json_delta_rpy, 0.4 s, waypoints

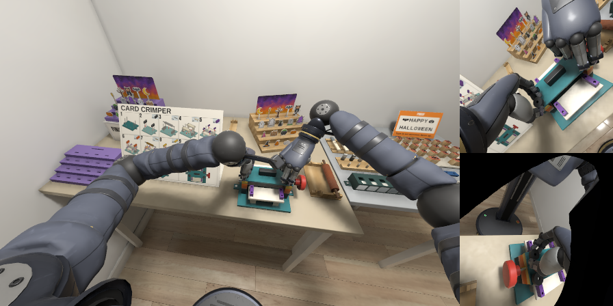R 494 -97 118, 0 2 -100, -85 53 1, 17, tips 16 31 124, 24 63 125, 6 63 124, -11 43 56, -22 42 51. L 476 52 118, 1 -2 -100, -99 12 -1, 19, tips 15 -29 124, 23 -62 125, 6 -64 125, -10 -41 61, -22 -40 55. Base. Camera 131 20 521, 72 18 -67, 25 -97 0

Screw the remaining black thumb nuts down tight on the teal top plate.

{"right": {"position": {"x": 0.3, "y": -0.2, "z": -2.2}, "rotation": {"roll": -1.0, "pitch": -0.2, "yaw": 0.0}, "grip": 0.03, "thumb": {"thumb_x": 0.9, "thumb_y": 13.6, "thumb_z": -3.9}, "index": {"index_x": -1.2, "index_y": -6.1, "index_z": -1.8}, "middle": {"middle_x": -0.1, "middle_y": -6.9, "middle_z": -2.7}, "ring": {"ring_x": -0.2, "ring_y": 0.4, "ring_z": -0.2}, "little": {"little_x": 0.6, "little_y": -0.6, "little_z": 0.7}}, "left": {"position": {"x": 0.0, "y": 0.3, "z": -2.2}, "rotation": {"roll": 0.8, "pitch": 0.8, "yaw": 0.0}, "grip": 0.03, "thumb": {"thumb_x": 1.0, "thumb_y": -10.3, "thumb_z": -3.0}, "index": {"index_x": -1.0, "index_y": 7.0, "index_z": -2.0}, "middle": {"middle_x": 0.0, "middle_y": 6.2, "middle_z": -2.0}, "ring": {"ring_x": 0.0, "ring_y": -1.7, "ring_z": -4.4}, "little": {"little_x": -0.1, "little_y": -1.3, "little_z": -2.5}}, "base": {"forward": 0.2, "left": 0.0, "turn_left": 0.0}}
